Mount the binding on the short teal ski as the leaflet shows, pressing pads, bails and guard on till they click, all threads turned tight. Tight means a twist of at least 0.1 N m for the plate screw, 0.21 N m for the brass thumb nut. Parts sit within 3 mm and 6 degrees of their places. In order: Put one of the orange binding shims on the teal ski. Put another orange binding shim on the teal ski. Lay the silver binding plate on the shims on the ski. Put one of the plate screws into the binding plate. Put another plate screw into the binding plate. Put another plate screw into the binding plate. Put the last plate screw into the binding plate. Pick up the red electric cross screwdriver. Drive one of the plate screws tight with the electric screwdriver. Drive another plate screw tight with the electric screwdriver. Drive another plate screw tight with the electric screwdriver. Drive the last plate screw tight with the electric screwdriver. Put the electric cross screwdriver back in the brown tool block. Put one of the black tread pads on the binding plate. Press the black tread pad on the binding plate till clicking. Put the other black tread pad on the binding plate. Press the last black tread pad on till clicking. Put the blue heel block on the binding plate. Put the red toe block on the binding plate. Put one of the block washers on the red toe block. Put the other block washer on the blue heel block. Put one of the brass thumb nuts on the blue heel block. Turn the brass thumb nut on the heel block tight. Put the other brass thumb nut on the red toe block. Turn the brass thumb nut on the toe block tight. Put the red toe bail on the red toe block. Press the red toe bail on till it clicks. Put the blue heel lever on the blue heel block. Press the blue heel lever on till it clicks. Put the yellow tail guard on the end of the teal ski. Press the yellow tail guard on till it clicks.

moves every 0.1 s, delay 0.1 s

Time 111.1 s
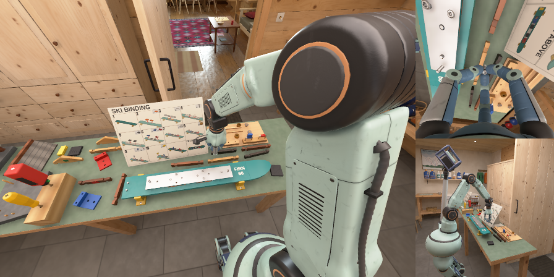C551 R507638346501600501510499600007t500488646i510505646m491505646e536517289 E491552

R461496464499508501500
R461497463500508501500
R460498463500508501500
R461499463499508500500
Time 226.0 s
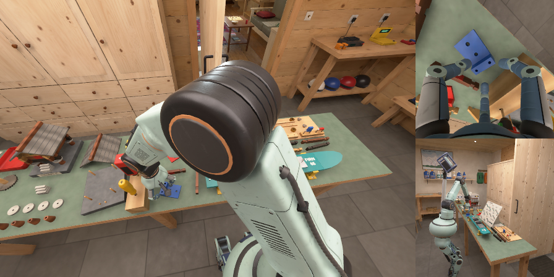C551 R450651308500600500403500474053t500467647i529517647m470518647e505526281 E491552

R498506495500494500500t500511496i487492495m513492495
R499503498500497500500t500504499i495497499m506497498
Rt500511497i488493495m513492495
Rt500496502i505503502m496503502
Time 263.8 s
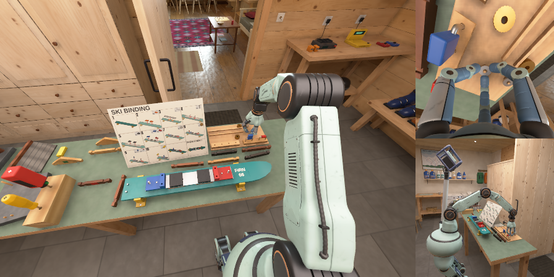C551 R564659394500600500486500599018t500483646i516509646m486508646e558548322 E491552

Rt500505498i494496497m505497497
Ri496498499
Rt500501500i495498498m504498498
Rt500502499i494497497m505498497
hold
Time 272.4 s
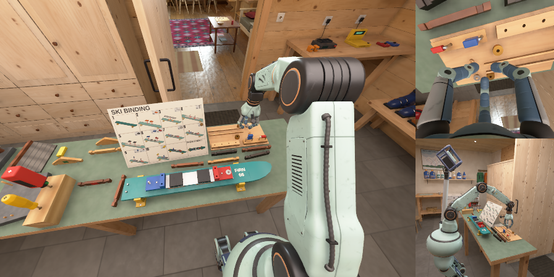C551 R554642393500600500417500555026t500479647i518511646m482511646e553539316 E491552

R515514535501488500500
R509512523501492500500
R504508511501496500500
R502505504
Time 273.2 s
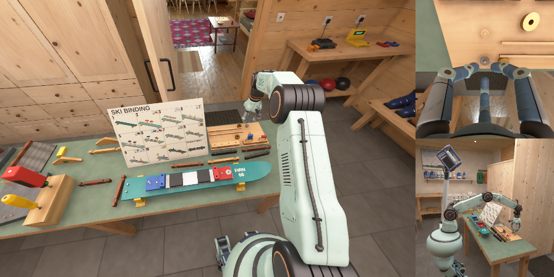C551 R562649409500600500407500538026t500479647i518511646m482511646e557557327 E491552

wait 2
R500500500500502500500
R500501500500505500500
R500504500500513499500
R500507499500520499500
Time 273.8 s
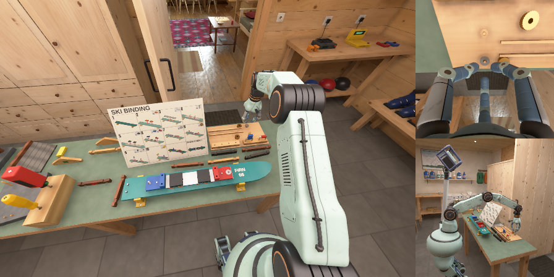C551 R562649409500600500409500541026t500479647i518511646m482511646e557557327 E491552

R500507499500520500500
R500507499500517500500
R501510500500510500500
R500513500
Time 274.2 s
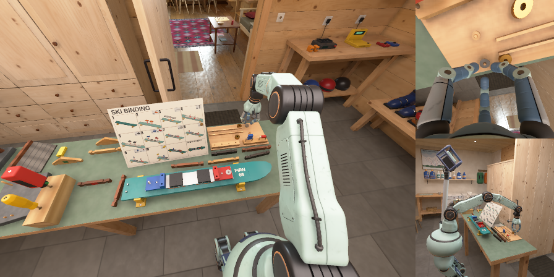C551 R562652409500600500424500564026t500479647i518511646m482511646e556558328 E491552

R500514500500501500500
R500513500
R500509500
R500505500t500505500i496498500m504498500
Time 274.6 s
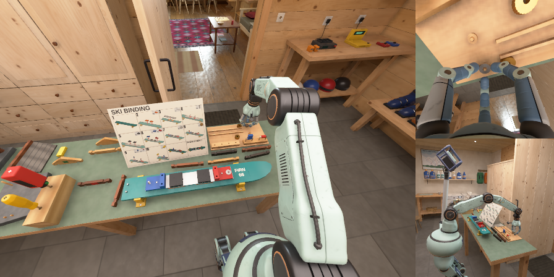C551 R562658409500600500426500567026t500479647i518511646m482511646e557561329 E491552

hold
Rt500505500m504498500
Rt500500499i501500500m504497500
Rt500502499i499499499m501499499
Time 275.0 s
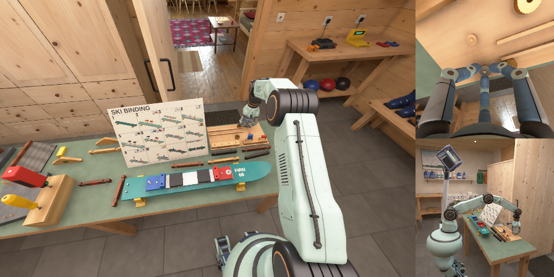C551 R562659409500600500426500567020t500483647i516510647m485509647e557562329 E491552

Rt500505498i495497498m505497498
Rt500507498i492495497m506497497
Rm506497497
hold
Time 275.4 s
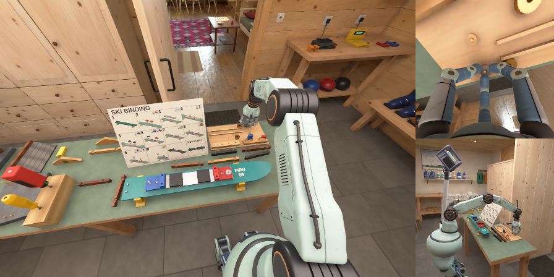C551 R562659409500600500426500567017t500484647i515509646m486508646e557562329 E491552

hold
Ri495498498
Rt500503499i495498498m505497498
Rt500503498i494497497m506497497
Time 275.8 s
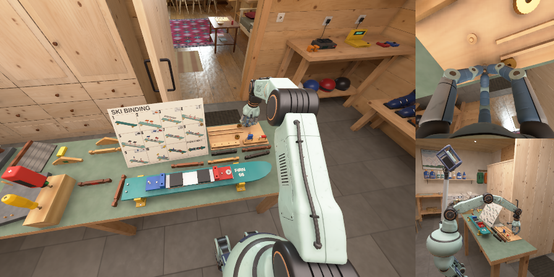C551 R562658409500600500426500567010t500488645i512506645m489507645e557561329 E491552

Rt500504498i493497497m507496497
R500499500
R499494500
R498485500t500503499i495498498m505497498
R498476499t500502499i496499498m503498498
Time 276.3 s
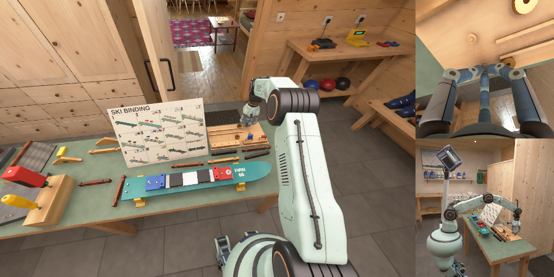C551 R561657409500600500426500567010t500488645i512506645m489506645e556561329 E491552

R493473495
R486475489
R475481481
R466488473
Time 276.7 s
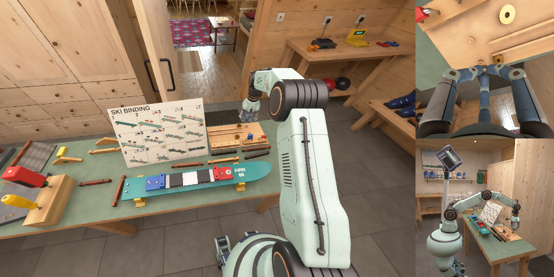C551 R557646406500600500426500567010t500488645i512506645m489506645e555553325 E491552

R461492469
R459493467
R458493467t500503499i495498498m505498498
R458493467i495497497m506497497
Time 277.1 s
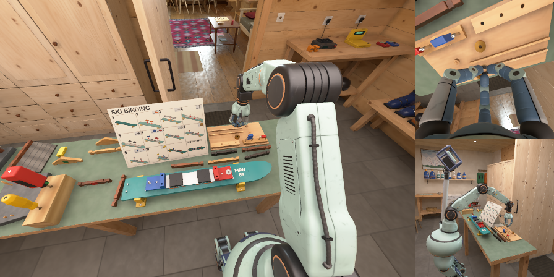C551 R540643392501600501426500567010t500488645i512506645m489506645e547540317 E491552

R459493467t500504498i494497496
R458493467t500503498i495498497m505497497
R458493467t500502499i496498498m504498498
R458493467m503498498
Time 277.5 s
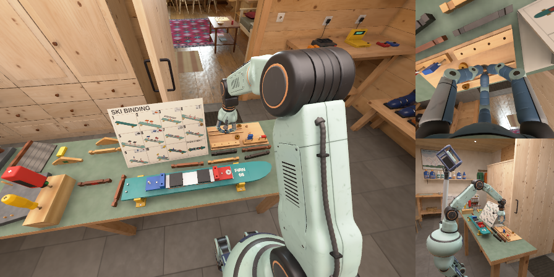C551 R522639378501600501426500567010t500488645i512506645m489506645e539531308 E491552

R458493467t500503499i495498498m504498498
R458493467i496498498
R458494467t500502499i496499498
R458496467
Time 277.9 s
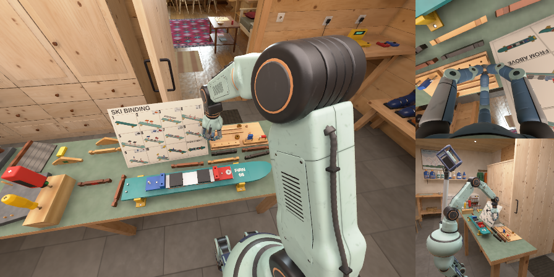C551 R503636364501600501426500567010t500488645i512506645m489506645e533525299 E491552

R458497467m503498498
R459497467t500503499i495498498m504498498
R459498467i496498498
R458498467t500502499
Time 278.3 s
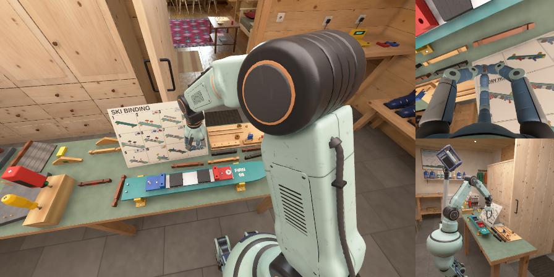C551 R485635349501600500426501567010t500488645i512506645m489506645e526522292 E491552

R457498467
R458498467500500501500t500503498i495498497m505498497
R458498467i496498498m504498498
R458498467t500502499i496499498
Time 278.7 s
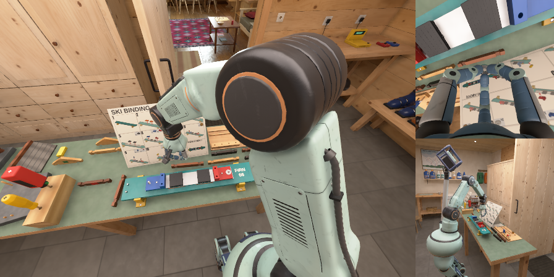C551 R467634335501600501426500567010t500488645i512506645m489506645e519521287 E491552

R458499467
R459501468t500503499i495498498m505498498
R460503469t500502499i496499498m503498498
R464505472
